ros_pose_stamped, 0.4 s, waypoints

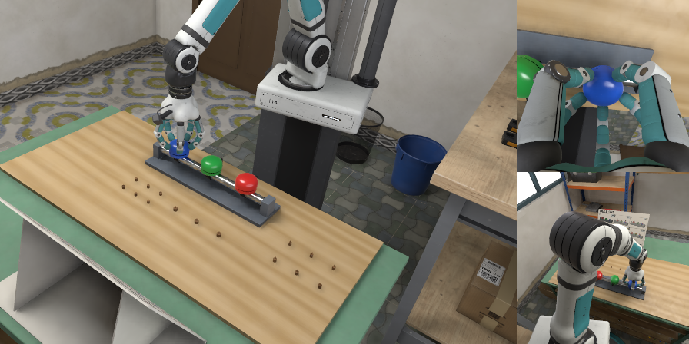R 425 -229 100, 0 0 -100, -87 -49 0, 49, tips 0 -32 147, 31 -10 146, 19 27 146, -19 26 146, -31 -9 146. Base. Camera 1396 268 812, -78 -21 -58, -34 93 12
pose: {position: {x: 0.4252, y: -0.2291, z: 0.1005}, orientation: {x: -0.865, y: 0.503, z: 0.001, w: 0.002}}
gripper: {position: 0.0485}
thumb: {thumb_x: 0.0000, thumb_y: -0.0318, thumb_z: 0.1466}
index: {index_x: 0.0309, index_y: -0.0096, index_z: 0.1461}
middle: {middle_x: 0.0185, middle_y: 0.0270, middle_z: 0.1458}
ring: {ring_x: -0.0190, ring_y: 0.0260, ring_z: 0.1464}
little: {little_x: -0.0312, little_y: -0.0092, little_z: 0.1463}
base: {forward: 0.0000, left: 0.0000, turn_left: 0.000}

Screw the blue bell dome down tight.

pose: {position: {x: 0.4250, y: -0.2287, z: 0.0998}, orientation: {x: -0.814, y: 0.580, z: 0.001, w: -0.001}}
gripper: {position: 0.0339}
thumb: {thumb_x: 0.0000, thumb_y: -0.0178, thumb_z: 0.1405}
index: {index_x: 0.0149, index_y: -0.0030, index_z: 0.1391}
middle: {middle_x: 0.0089, middle_y: 0.0133, middle_z: 0.1387}
ring: {ring_x: -0.0086, ring_y: 0.0093, ring_z: 0.1384}
little: {little_x: -0.0123, little_y: -0.0058, little_z: 0.1383}
base: {forward: 0.0000, left: 0.0001, turn_left: 0.000}
